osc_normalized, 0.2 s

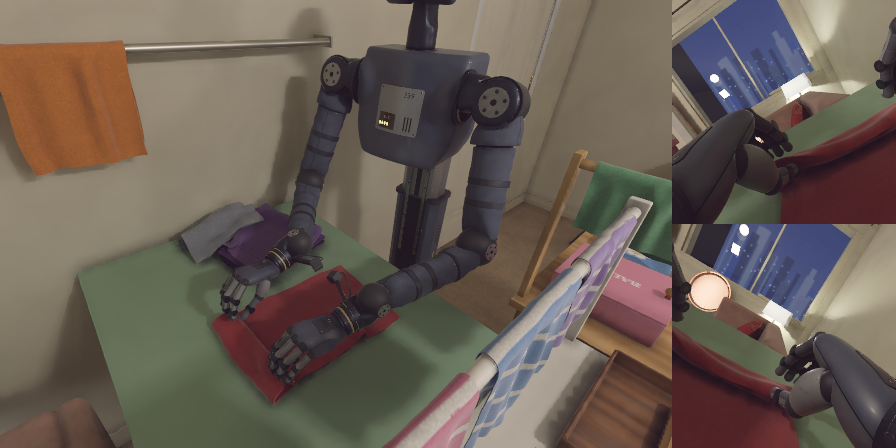R 617 -61 846, 63 7 -78, 78 -13 61, 16, tips 15 32 124, 21 63 125, 4 63 125, -12 61 121, -28 63 109. L 642 107 846, 57 -27 -78, -78 13 -62, 17, tips 15 -32 124, 21 -63 125, 4 -64 125, -12 -63 121, -28 -66 109. Base. Camera 918 458 1441, -66 -54 -53, -64 76 3

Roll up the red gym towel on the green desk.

[-0.002, 0.000, 0.007, 0.012, 0.037, 0.001, 0.48, 0.001, -0.015, -0.003, 0.001, 0.019, 0.001, 0.002, 0.021, 0.000, 0.003, 0.021, -0.004, 0.001, 0.021, 0.000, -0.008, 0.006, 0.010, 0.000, 0.046, 0.000, 0.45, 0.000, 0.017, 0.007, -0.001, -0.017, 0.006, 0.002, -0.012, 0.000, 0.000, -0.019, 0.000, 0.000, -0.023, 0.000, 0.000, 0.000, 0.000]
